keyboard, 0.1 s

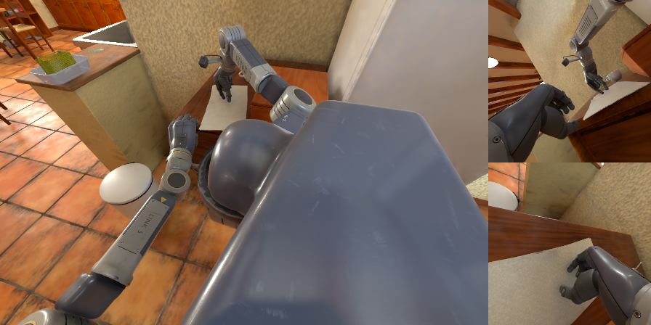R -77 408 702, 17 98 -13, -56 21 80, 17, tips 15 24 124, 15 69 125, 6 43 74, -10 40 66, -21 39 59. L -164 395 475, -3 55 83, 2 83 -55, 22, tips 15 -29 125, 21 -66 125, 4 -65 125, -12 -66 122, -27 -68 109. Camera 428, 0 76 65, 100 0 0

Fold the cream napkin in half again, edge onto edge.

L> a10 r2 s5 k2 q1
